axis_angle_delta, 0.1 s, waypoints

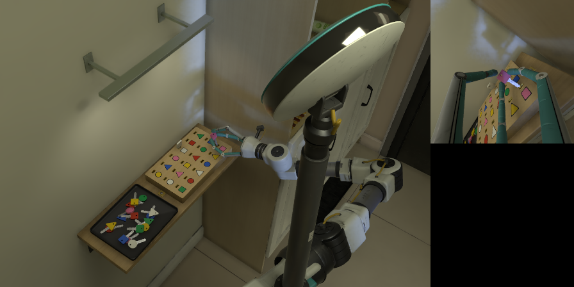R 696 -319 86, 93 25 -25, -24 -8 -97, 28, tips 0 -19 199, 19 10 199, -19 9 200. Base. Camera -318 538 1514, 51 -43 -74, -62 -78 3

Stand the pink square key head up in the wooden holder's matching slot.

position: -0.1 -0.1 -0.7; rotation: -0.34 -0.78 0.52 0.5; gripper: 1.3; thumb: 0.0 0.1 0.0; index: -0.3 0.0 -0.1; middle: 0.3 0.0 -0.1
base: 0.0 0.0 0.0
